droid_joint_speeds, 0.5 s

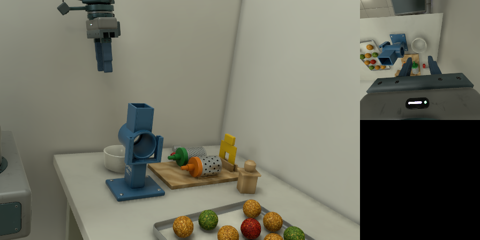R joints -46 -2 -13 123 -10 56 39, 379 172 276, 13 -7 -99, 1 100 -7, 42. Torso joints 551. Camera 96 -673 374, 52 82 -24, 86 -50 12

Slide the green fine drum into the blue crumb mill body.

[0.23, 0.60, -0.15, -0.03, -0.16, -0.74, -0.14, 0.62, 0.000]
